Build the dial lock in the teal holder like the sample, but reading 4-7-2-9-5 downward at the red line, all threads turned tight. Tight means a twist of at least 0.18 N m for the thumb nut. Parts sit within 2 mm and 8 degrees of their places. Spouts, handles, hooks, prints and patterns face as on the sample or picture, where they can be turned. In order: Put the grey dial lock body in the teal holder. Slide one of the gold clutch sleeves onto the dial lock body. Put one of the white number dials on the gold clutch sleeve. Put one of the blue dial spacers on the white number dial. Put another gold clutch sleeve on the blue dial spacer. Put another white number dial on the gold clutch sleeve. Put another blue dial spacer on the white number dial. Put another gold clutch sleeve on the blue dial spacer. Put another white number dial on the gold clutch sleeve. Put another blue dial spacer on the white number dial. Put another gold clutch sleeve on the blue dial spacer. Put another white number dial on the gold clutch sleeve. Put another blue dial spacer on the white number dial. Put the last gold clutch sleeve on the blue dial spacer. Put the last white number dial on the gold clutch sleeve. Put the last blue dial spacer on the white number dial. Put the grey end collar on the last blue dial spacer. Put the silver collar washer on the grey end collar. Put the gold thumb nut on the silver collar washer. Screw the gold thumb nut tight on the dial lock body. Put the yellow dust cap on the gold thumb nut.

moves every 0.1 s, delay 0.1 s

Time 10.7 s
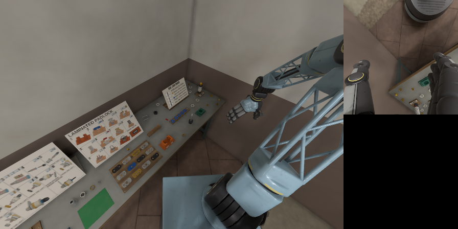C550 R624673388500600499400500496153t500408676i530590678m500590678r470590678e600523310

hold
Ri500503499r500503499
Ri500513494r500513494
Ri500520490r500520490
Ri500528482r500528482
Ri500522485r500522485
Ri500515489r500515489
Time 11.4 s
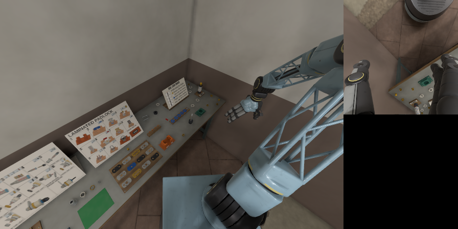C550 R624673389500600500400500496153t500408676i530609669m500590678r470609669e600523310

Ri500508494r500508494
hold
hold
R494496500500499500500t500504500m500497500
R485490499500497500500t500507500m500493500
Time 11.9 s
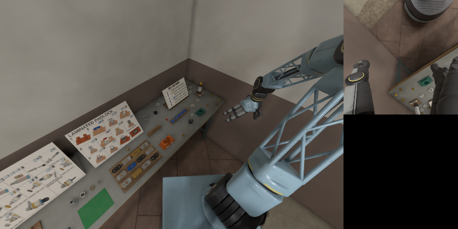C550 R624673389500600500400500496153t500407676i530624658m500590678r470624658e600523310

R468488498500495500500t500510500m500490500
R452492496500493500500t500511500m500489500
R440497496500490500500t500510499m500490499
R436499496500488500500t500508499m500490499
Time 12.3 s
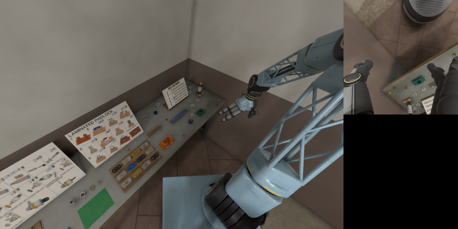C550 R612670388500600500401500490139t500417676i530624658m500580679r470624658e594519308

R434500495500488500500t500507499m500490499
R434500496500487501500t500506500m500489500
R433500496499486501500t500507500m500489500
R434500496499485501500t500507500m500488500
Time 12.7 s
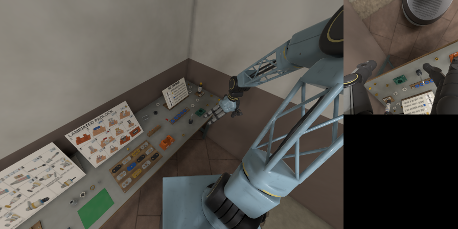C550 R585669387501600500404501473118t500426676i530624658m500567678r470624658e583515309

R434500496500485501500t500508500m500488500
R434500495500484501500t500509500m500488500
R434500495500484501500t500509500m500488498
R434500496500484500500t500509500m500488492
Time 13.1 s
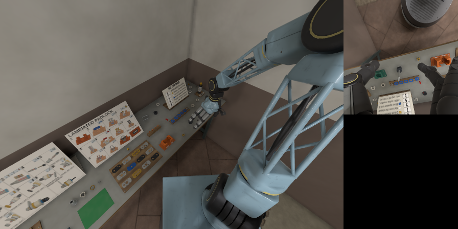C550 R558669385501600500412500452096t500434676i530624658m500553678r470624658e574513311

R434500496500484500500t500509500m500488487
R433500496500484501500t500509500m500489485
R434500496500484501500t500510500m500490489
R434500496500484501500t500510497m500490495
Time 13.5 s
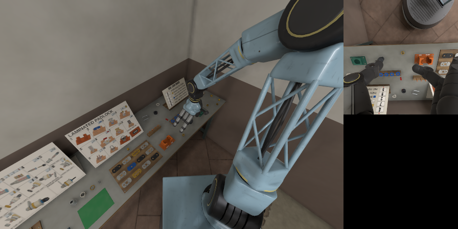C550 R530669384501600500425501433070t500444676i530624658m500537666r470624658e566514316

R434500495500485501500t500511492m500497498
R434500496500485501500t500511487m500497500
R434500495500486501500t500511484m500497499
R434500496500487501500t500510488m500497500
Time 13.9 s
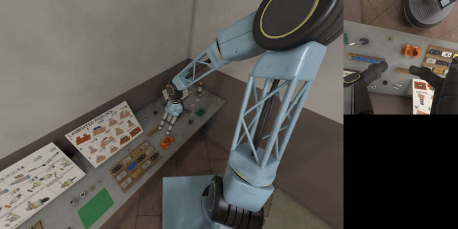C550 R503669383501600500442501418050t500457670i530624658m500530660r470624658e557517324

R434500495500488501500t500509493
R435500496500488501500t500507498
R443502496500490501500t500497505i500500499m500496499r500500499
R454505497500493500500t500501503i500498502m500488495r500498502
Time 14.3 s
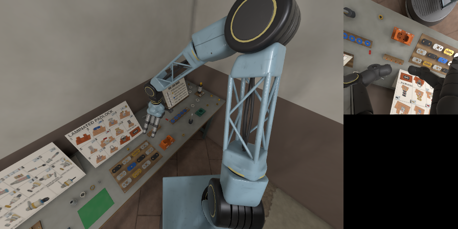C550 R476669381500600500458500409035t500468657i530624658m500527660r470624658e546522333

R469507498500495500500t500496500i500502498m500501500r500502498
R482509499500497501500t500502498m500503501
R493508500t500504497i500504496m500505502r500504496
Rt500504499i500504496m500503501r500504496
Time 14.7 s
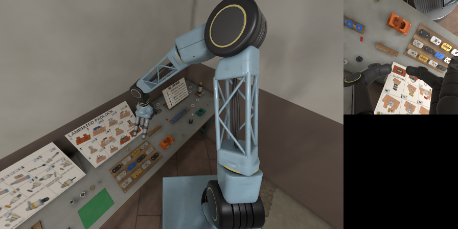C550 R461672381501600500465500406034t500467659i530622660m500524659r470622660e538527339

hold
Rt500502500
hold
R500500500
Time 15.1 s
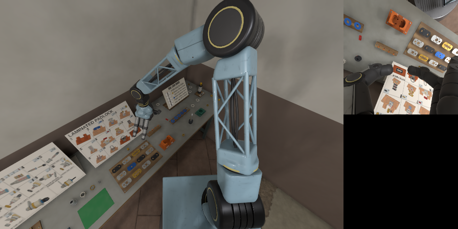C550 R461673381500600500465500406032t500471658i530622660m500526660r470622660e537528340

hold
B500500495
B500500487
B500500477
B500500469
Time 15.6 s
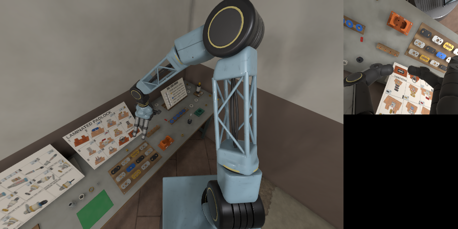C550 R461673381500600500465500406032t500471658i530622660m500526660r470622660e537528340

R501500500 B500500460
B500500452
R502500501 B500500445
B500500439
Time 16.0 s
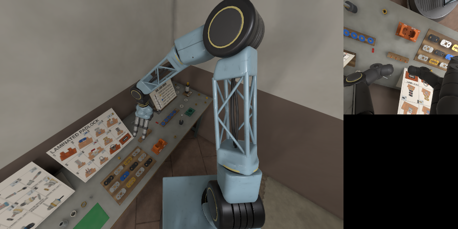C550 R461673381500600500465500406032t500471658i530622660m500526660r470622660e536528340

B500500433
B500500428
B500500424
B500500422
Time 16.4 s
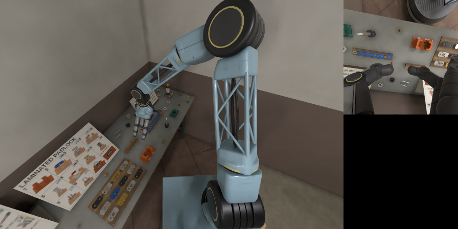C550 R461673381500600500465500406032t500471658i530622660m500526660r470622660e535528340

B500500420
B500500419
R501499500 B500500418
B500500420
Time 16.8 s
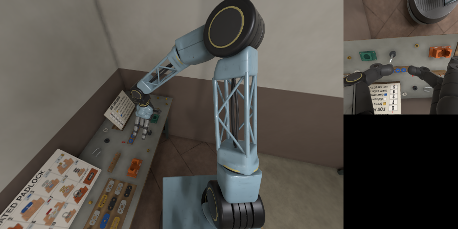C550 R461673381500600500465500406032t500471658i530622660m500526660r470622660e535528340

B500500422
B500500426
B500500430
B500500435
